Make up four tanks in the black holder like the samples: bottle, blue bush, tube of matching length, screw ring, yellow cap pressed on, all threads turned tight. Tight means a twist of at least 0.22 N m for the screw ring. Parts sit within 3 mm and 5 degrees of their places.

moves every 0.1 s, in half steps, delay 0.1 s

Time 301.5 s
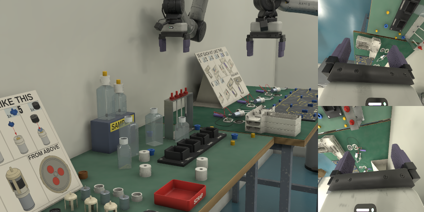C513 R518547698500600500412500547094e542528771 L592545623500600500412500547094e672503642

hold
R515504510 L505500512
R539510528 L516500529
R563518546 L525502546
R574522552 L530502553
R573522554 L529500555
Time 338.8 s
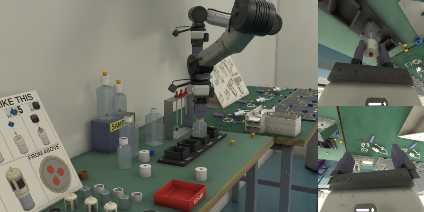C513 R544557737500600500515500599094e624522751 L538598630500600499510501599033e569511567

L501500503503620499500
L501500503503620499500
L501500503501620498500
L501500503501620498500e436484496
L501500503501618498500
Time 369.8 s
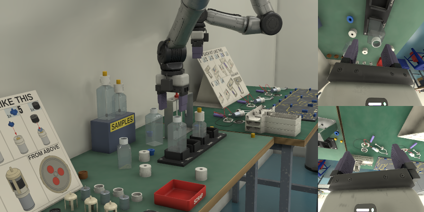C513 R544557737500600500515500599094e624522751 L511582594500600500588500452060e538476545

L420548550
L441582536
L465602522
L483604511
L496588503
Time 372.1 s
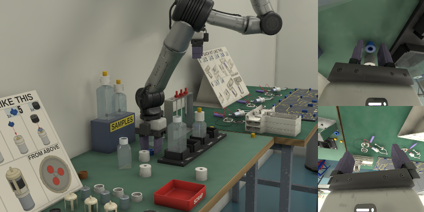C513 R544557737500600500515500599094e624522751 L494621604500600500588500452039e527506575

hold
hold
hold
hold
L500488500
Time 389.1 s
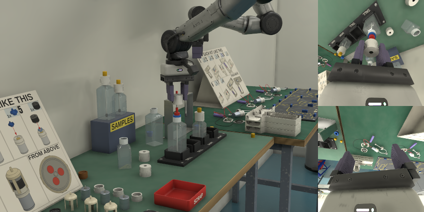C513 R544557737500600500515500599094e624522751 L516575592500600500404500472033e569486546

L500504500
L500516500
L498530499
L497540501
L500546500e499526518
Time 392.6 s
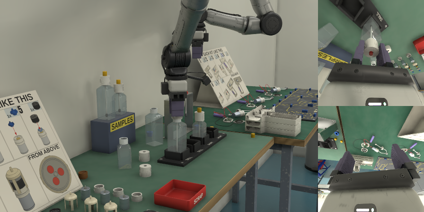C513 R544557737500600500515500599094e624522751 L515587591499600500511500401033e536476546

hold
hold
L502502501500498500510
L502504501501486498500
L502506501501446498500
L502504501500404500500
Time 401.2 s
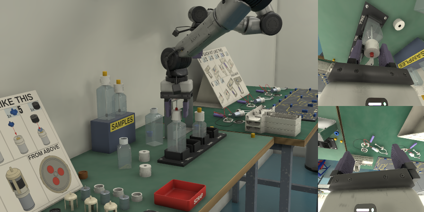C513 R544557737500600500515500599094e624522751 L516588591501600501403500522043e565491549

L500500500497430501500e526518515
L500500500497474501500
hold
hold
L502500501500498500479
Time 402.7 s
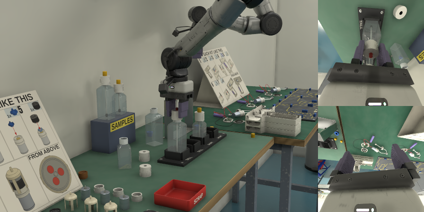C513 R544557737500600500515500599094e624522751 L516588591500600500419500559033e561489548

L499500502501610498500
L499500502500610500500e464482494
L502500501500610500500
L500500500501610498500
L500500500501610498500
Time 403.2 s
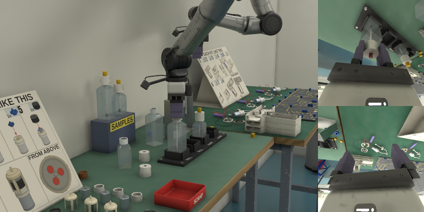C513 R544557737500600500515500599094e624522751 L516588591500600499518501598033e552484546

L501500503500612500500
L501500503500610500500
L501500503501610498500
L500500500501610498500
L502500501503610499500
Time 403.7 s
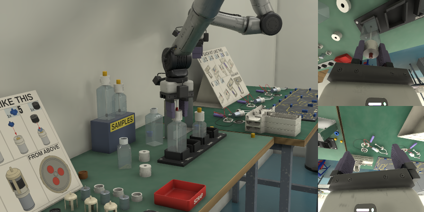C513 R544557737500600500515500599094e624522751 L516588591500600499589501545033e546482546

L502500501503610499500
L501500503501612498500
L501500503501610498500
L502502501501610498500
L500502500500610500500
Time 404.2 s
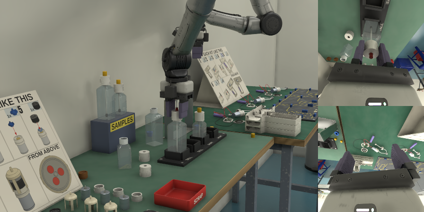C513 R544557737500600500515500599094e624522751 L516588591499600500579500439033e541479546

L502500501500610500500
L502500501500602500500e475488504
L500500500501566498500
hold
hold
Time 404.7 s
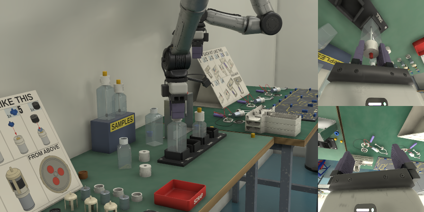C513 R544557737500600500515500599094e624522751 L516588591500600500512500401033e535476547

L502500501500500500500
hold
hold
L502500501500496500510
L502500501500486500500
L500500500500448500500
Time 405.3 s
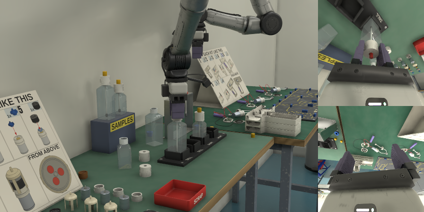C513 R544557737500600500515500599094e624522751 L516588591500600500512500401033e535476547

L498500499502406501500
L500500500502384501500
L500500500500380500500
L499500502500380500500
L500500500500380500500
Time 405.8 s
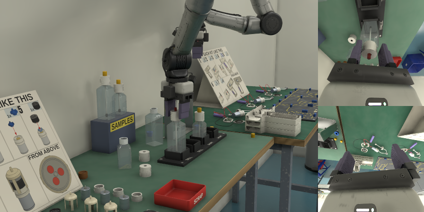C513 R544557737500600500515500599094e624522751 L516588591499600500580500440043e540478546

L500500500500380500500
L500500500500380500500
L500500500500380500500
L500500500500382500500
L500500500500382500500
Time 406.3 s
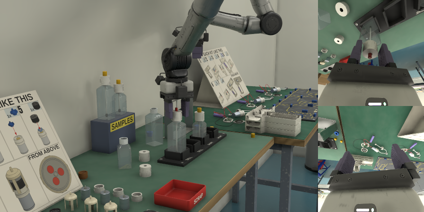C513 R544557737500600500515500599094e624522751 L516588591500600500589500546043e546482546

L500500500500380500500e520512502
L500500500500380500500
L500500500500380500500
L502500501500382500500
L502502501499380502500
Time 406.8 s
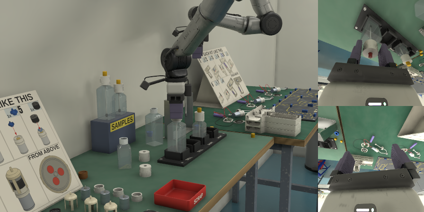C513 R544557737500600500515500599094e624522751 L516588591501600500499500600043e553485546

L500502500499380502500
L500500500500380500500e532518508
L500500500500382500500
L500500500500382500500
L502500501500380500500
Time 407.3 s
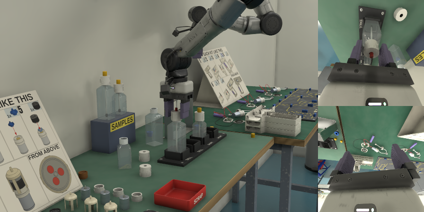C513 R544557737500600500515500599094e624522751 L516588591500600500415500553043e562490548

L500500500500388500500
L500500500500430500500
Le507504504
L498500499499498502500
hold
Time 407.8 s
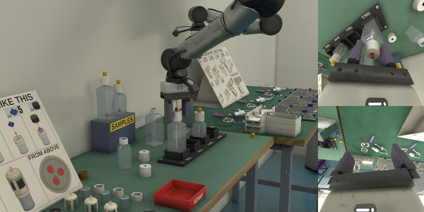C513 R544557737500600500515500599094e624522751 L516588591501600501405501469043e571496552

L502500501500500500500
L499500502500500500479
L499500502500502500500
L500500500500504500500
L500500500500506500500
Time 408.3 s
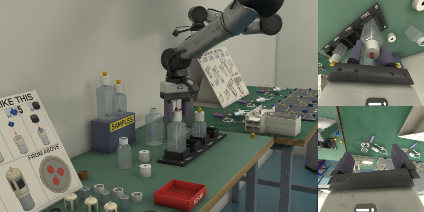C513 R544557737500600500515500599094e624522751 L516588591500600500405500469043e571496552

L500500500500512500500
L500500500500544500500
L500500500500582500500
L500500500500602500500
L500500500501608498500
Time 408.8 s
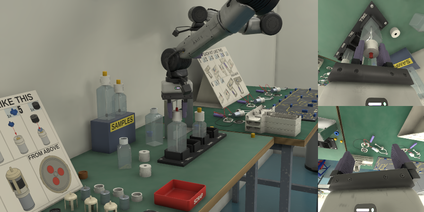C513 R544557737500600500515500599094e624522751 L516589591500600500400500503033e567493550

L500500500501610498500
L500500500500612500500e457476487
L502500501500612500500
L500500500500610500500
L499500502500610500500
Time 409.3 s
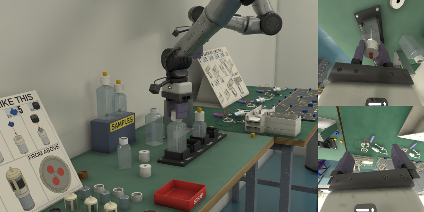C513 R544557737500600500515500599094e624522751 L516589591500600500451500587033e556487547

L499500502501610498500
L499500502501612498500
L502500501500612500500
L502500501502610501500
L501500503501610498500
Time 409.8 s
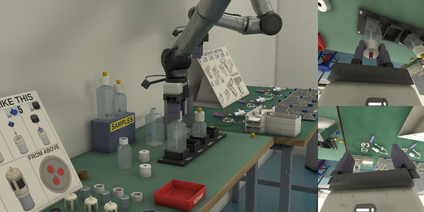C513 R544557737500600500515500599094e624522751 L516589591500600499540501592033e549483546

L499500502501612498500
L501500503501612498500
L502500501501610498500
L502500501501610498500
L502502501503612499500
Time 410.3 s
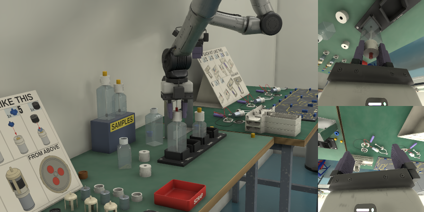C513 R544557737500600500515500599094e624522751 L516589591499600499600501503033e544481546

L502502501501608498500
L501500503501588498500
L501500503501564498500e481490501
L502500501501552498500
L502500501501550498500
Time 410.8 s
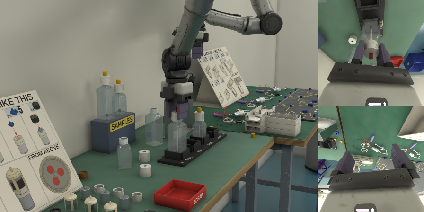C513 R544557737500600500515500599094e624522751 L516589591499600500567500426033e539478546

L502500501500552500500
L502500501500552500500
L502500501501550498500
L502500501501548498500
L502500501501538498500
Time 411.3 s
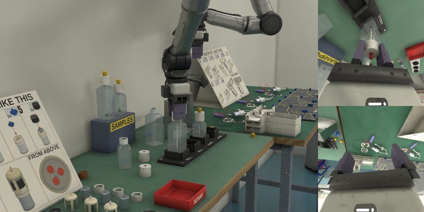C513 R544557737500600500515500599094e624522751 L516589591499600500526500403033e536477547

L502500501501526498500
L502500501501518498500
L502500501501518498500
L502500501501518498500
L502500501500518500500
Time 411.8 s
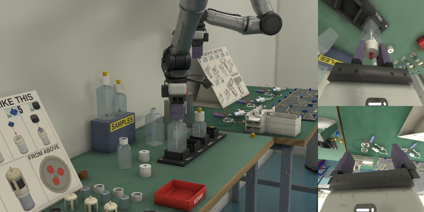C513 R544557737500600500515500599094e624522751 L516589591499600500503500400033e534477547

L502500501500520500500
L500500500500500500500
hold
L500500500
hold
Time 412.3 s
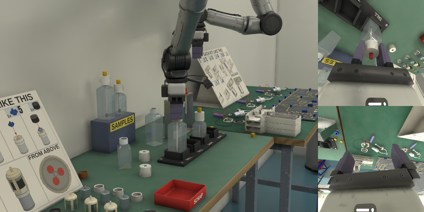C513 R544557737500600500515500599094e624522751 L516589591500600500496500400033e534476547

hold
L500500500500500500511
hold
hold
hold
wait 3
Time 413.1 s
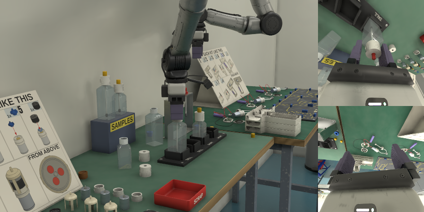C513 R544557737500600500515500599094e624522751 L516589591500600500496500400044e534476547

L500478500
L502442501500498500500
L512434525500486496500
L528456566500472491500
L542488601502462488500
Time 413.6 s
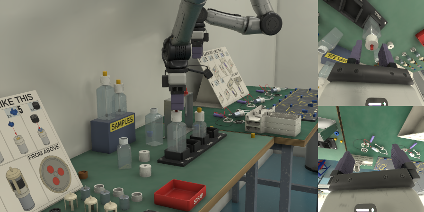C513 R544557737500600500515500599094e624522751 L517580593501600500500500400044e536471544

L549512614502460488500
L551524615502460488500
L550526617504460489500
L550526617505460487500
L550526617505460487500
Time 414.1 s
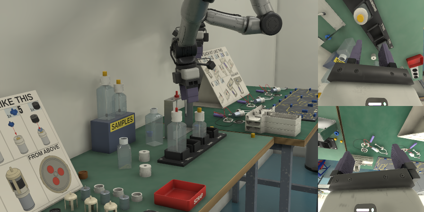C513 R544557737500600500515500599094e624522751 L529582622511599504535500407044e533488554

L548526616506460489500
L548528616508462490500
L547534613509462491500
L547544610509460491500
L542560601509460491500
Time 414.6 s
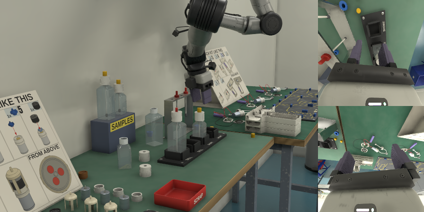C513 R544557737500600500515500599094e624522751 L542590653518597516567500426044e538509572

L538578589511460492500
L529580567510466494500
L520570543506478497500
L509548521503488499500
hold
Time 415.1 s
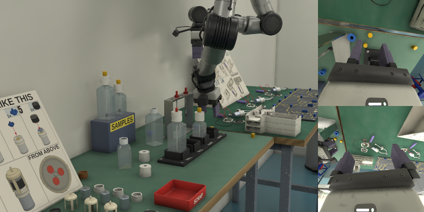C513 R544557737500600500515500599094e624522751 L551607673517594528586499449044e550523590

L500504500
hold
L500500500500500500485
L503516504
L506542510
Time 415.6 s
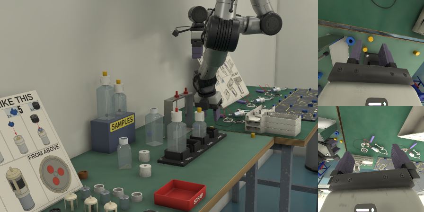C513 R544557737500600500515500599094e624522751 L552611675516594530588500452044e551524592

L507552516502500501500
L506542515
L503526506
hold
hold
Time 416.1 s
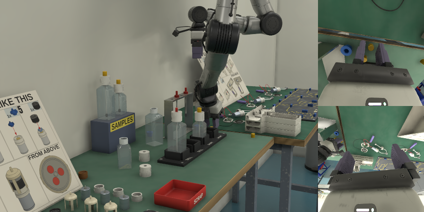C513 R544557737500600500515500599094e624522751 L553621678516594530588500452029e552527600

hold
hold
L502500501500500500471
hold
hold
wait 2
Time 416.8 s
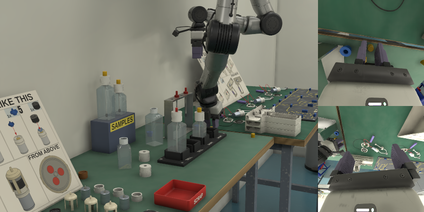C513 R544557737500600500515500599094e624522751 L554622678516594530588500452019e552527600

hold
L497492496
L492460486
L485426473
L480400462
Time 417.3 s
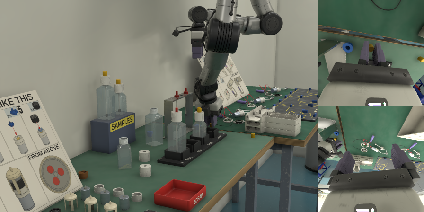C513 R544557738500600500515500599094e624522751 L553616676516594530588500452014e552526597

L476388452
L469392437
L462406420
L457428401
L453448390
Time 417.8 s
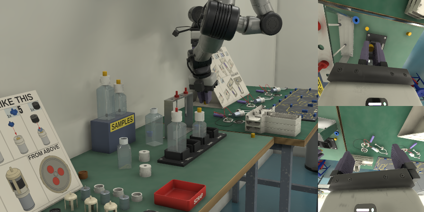C513 R544557737500600500515500599094e624522751 L545589659516594530588501452014e547513574

L450460383
L451466382
L451468382
L451468382
L449468381
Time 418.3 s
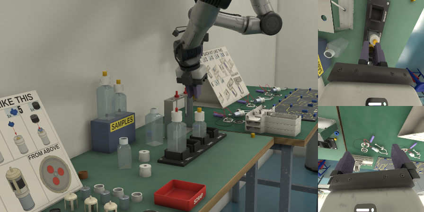C513 R544557737500600500515500599094e624522751 L532579628516594530588500452014e542490552

L449470381
L450474379
L454482388
L462502411
L474520440
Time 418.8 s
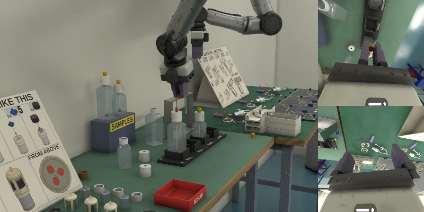C513 R544557737500600500515500599094e624522751 L519572597516594530588500452014e542468540

L487518470
hold
hold
hold
L501508498
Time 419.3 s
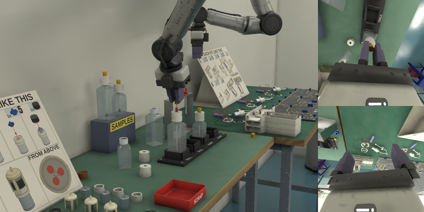C513 R544557737500600500515500599094e624522751 L516575592516594530588500452014e542467540

L499516497
L498526499
L498530499
L500528500
L500522500
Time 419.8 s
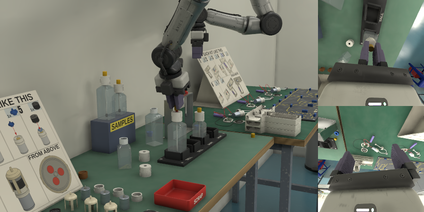C513 R544557737500600500515500599094e624522751 L516581591516594530588500452014e541471542

L502516501
hold
L502514501
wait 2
L501500503500500500500
hold
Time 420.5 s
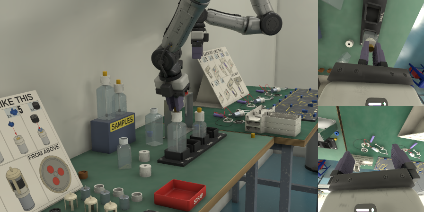C513 R544557737500600500515500599094e624522751 L516581591516594531588500452014e541472542

hold
hold
L500502500500500500540
L500502500500500500540
L500500500500500500540
L500502500500500500540
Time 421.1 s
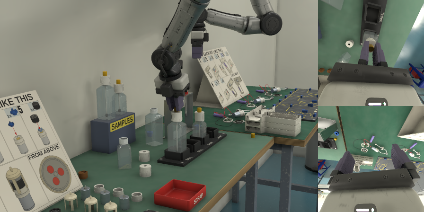C513 R544557737500600500515500599094e624522751 L516581591516594531588500452018e541472542

L500500500500500500540
L500500500500500500538
hold
hold
hold
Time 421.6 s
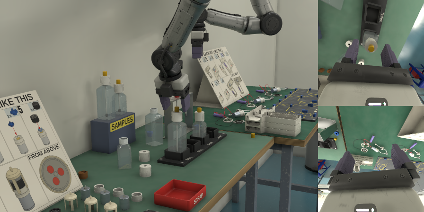C513 R544557737500600500515500599094e624522751 L516581591516594531588500452063e541472542

hold
hold
L497482505497490501500
L492458514492474502500
L482464536486460504500
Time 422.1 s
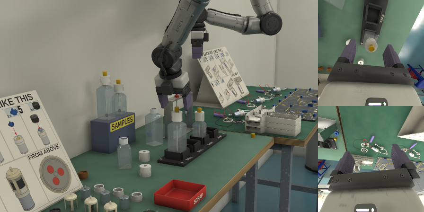C513 R544557737500600500515500599094e624522751 L515580592515594531589500455070e541471542

L472490560484448505500e512534511
L463508580485440503500e522574526
L461516588481428501500e521598544
L454520596476420498500e505614565
L452522604475416495500
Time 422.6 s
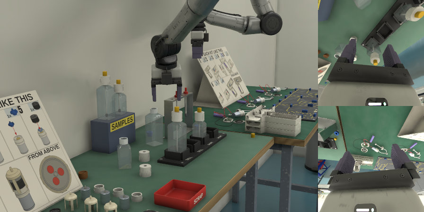C513 R544557737500600500515500599094e624522751 L507578610499598517599499510070e545482546

L454522605477416492500
L462518589482434492500
L472514567488458493500
L482508536495478497500
L495502513
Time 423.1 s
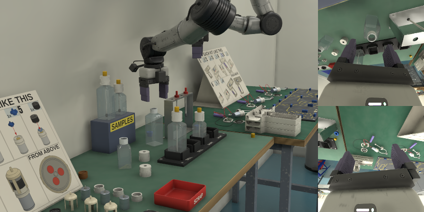C513 R544557737500600500515500599094e624522751 L497583633500600500577500563070e541507569

hold
hold
L500532500
L500564500500500500500
L502582501
